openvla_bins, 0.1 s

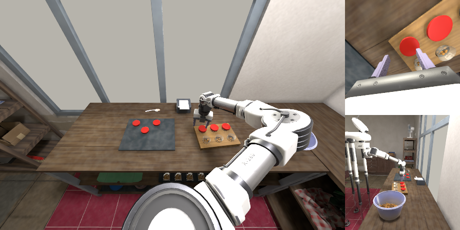R 189 70 783, 0 71 71, 97 16 -17, 71. Base. Head -1 45. Camera 1456, 0 -70 -71

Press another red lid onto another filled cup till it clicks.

109 128 130 128 124 124 164 128 128 128 128 128
